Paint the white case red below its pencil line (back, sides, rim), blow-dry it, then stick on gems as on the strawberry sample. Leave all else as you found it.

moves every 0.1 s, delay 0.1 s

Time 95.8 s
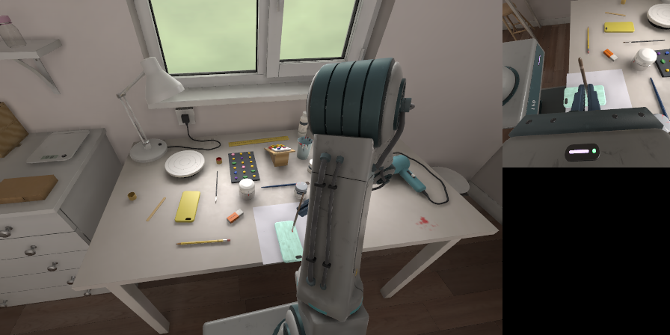C543 R535634349427567490487500599005e531532315 E489542

R504510499500499500500
R504512499
R503511499e499507512
R501508500
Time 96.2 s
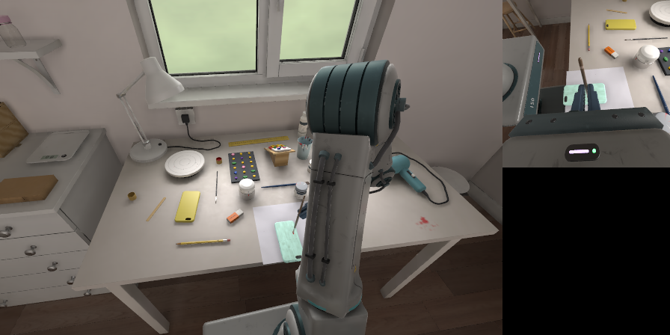C543 R536638349427567490486500599005e532534318 E489542

R500505500
hold
hold
hold
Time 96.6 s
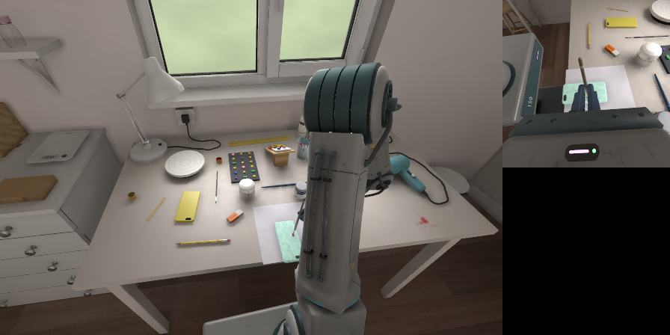C543 R537640349427567490486500599005e532535320 E489542

R502499503500500501500
R505497507499500502500
R510498514499500505500
R514499519499500509500
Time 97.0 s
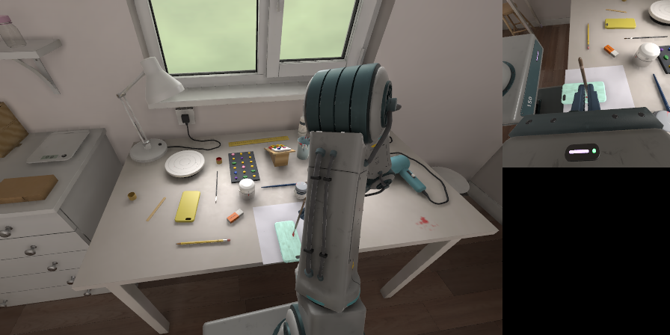C543 R538639350426566489486500599005e532536322 E489542

R517500522499500511500
R517500522499500510500
R513503517499500508500
R509506512499500506500
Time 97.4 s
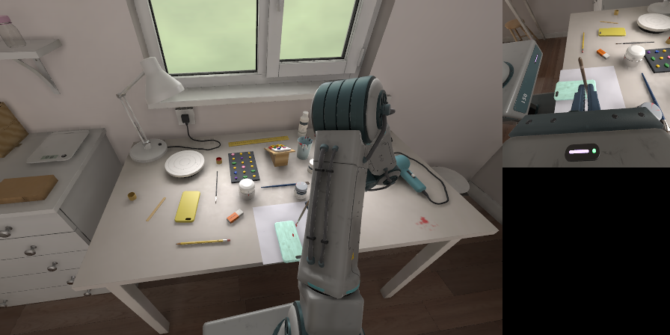C543 R544639359418555488485500599005e539545332 E489542

R504508506
R501508502
R498505500
R497502500500499500500
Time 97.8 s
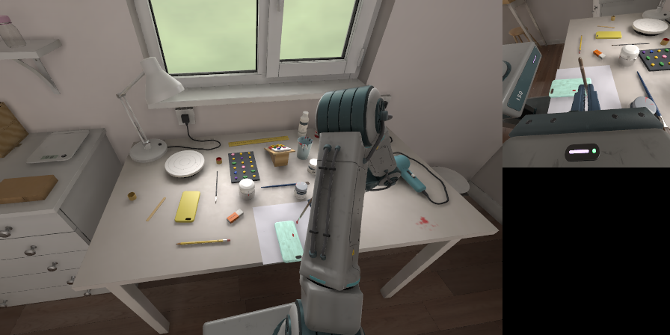C543 R546642362415551487485500599005e543550338 E489542

R495500501
R495500500500498500500
R497500497
R500500495500499500500
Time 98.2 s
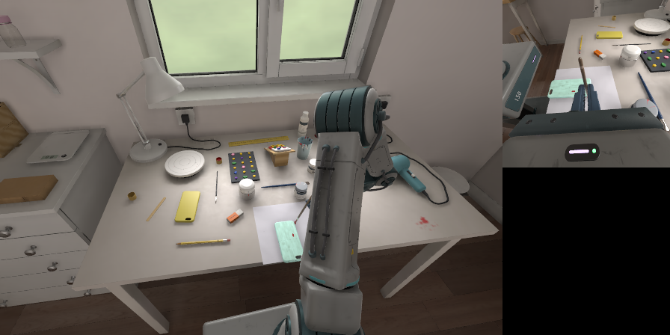C543 R545642362415551486483500599005e542550338 E489542

R501500492500499500500
R501500490
R501500489500499500500
R501500489
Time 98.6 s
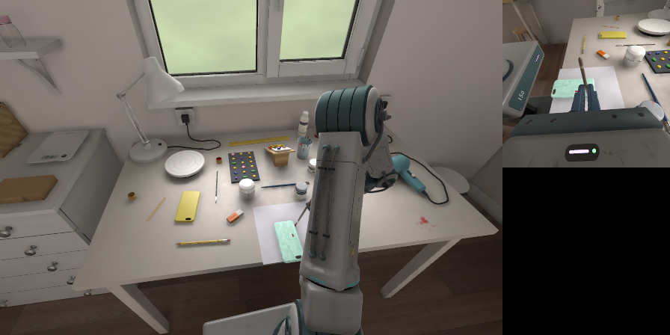C543 R545642359415551485482500598005e542549337 E489542

R501500489500499500500
R501499489500499500500
R501499490500499500500
R501500490
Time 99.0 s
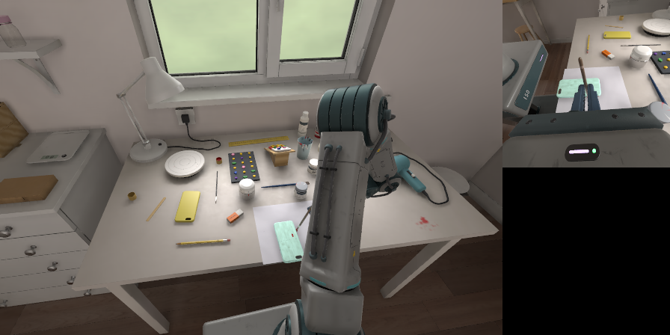C543 R545642354415551484481500598005e542548336 E489542

R501500491
R501500492
R501500492e498500500
R501500493
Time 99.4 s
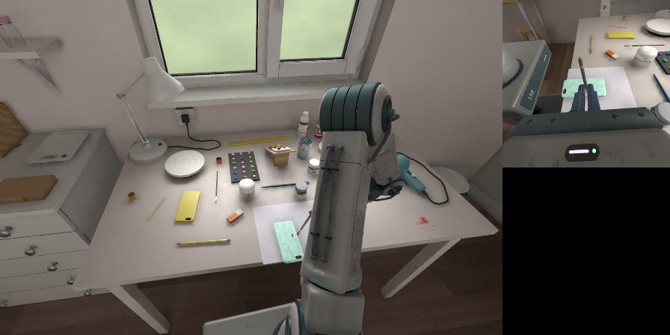C543 R546642350415551483481500598005e543547334 E489542

R500500495
R500500497
R500500498
hold
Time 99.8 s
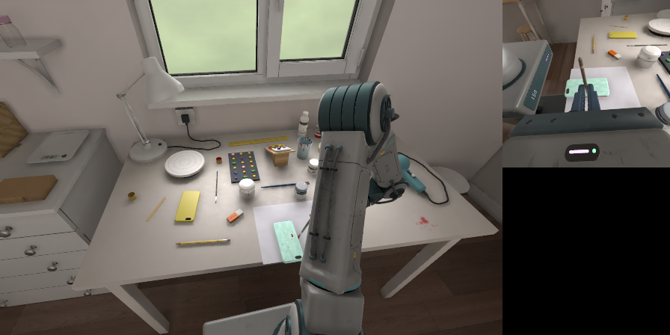C543 R546642348415551483481500598005e542547334 E489542

hold
hold
hold
R498500500500500498500
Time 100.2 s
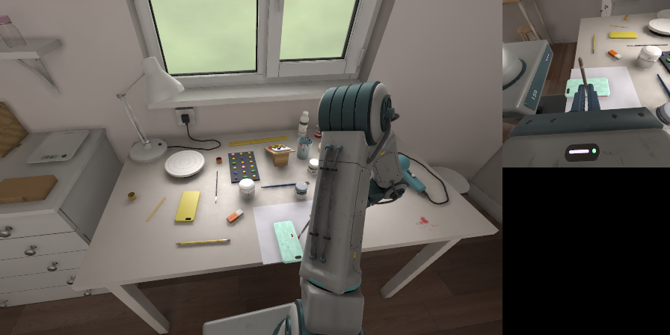C543 R546642348415551483481500598005e542546334 E489542

R497499499501500496500
R495499498501501494500
R494499498501502493500
R493498498501502493500
